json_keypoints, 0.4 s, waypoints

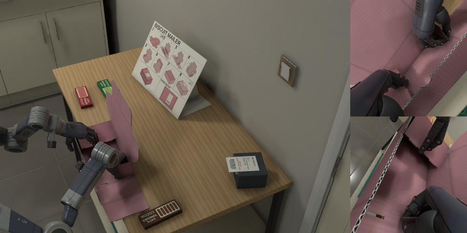R 587 -101 836, 18 -17 -97, 28 95 -12, 6, tips 13 41 124, 20 53 121, 4 71 123, -12 73 122, -28 74 109. L 501 72 880, 9 17 -98, -98 20 -6, 83, tips 16 -8 125, 21 -104 125, 6 -107 124, -9 -107 120, -28 -103 103. Base. Camera 299 -1197 2092, 33 68 -65, 90 -44 0
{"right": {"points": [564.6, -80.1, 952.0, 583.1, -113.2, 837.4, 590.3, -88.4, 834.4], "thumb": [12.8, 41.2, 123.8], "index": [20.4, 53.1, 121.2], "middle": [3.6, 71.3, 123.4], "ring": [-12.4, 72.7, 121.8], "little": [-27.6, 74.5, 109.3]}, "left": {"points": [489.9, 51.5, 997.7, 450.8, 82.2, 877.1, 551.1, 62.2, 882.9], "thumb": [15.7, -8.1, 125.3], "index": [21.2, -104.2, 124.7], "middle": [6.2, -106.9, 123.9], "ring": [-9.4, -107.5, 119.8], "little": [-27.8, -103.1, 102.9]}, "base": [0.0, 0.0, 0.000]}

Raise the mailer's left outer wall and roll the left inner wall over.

{"right": {"points": [568.3, -82.0, 936.3, 584.9, -113.9, 821.4, 590.4, -94.9, 818.7], "thumb": [16.2, 48.4, 121.8], "index": [20.2, 45.1, 117.9], "middle": [3.9, 71.3, 124.2], "little": [-27.6, 74.7, 109.7]}, "left": {"points": [483.4, 65.7, 1001.6, 463.4, 76.8, 876.3, 546.4, 64.0, 890.9], "thumb": [14.7, -9.1, 124.3], "index": [21.1, -86.3, 125.2], "middle": [4.1, -90.1, 125.3], "ring": [-12.2, -90.2, 121.6], "little": [-27.8, -92.6, 107.8]}, "base": [0.0, 0.1, 0.000]}
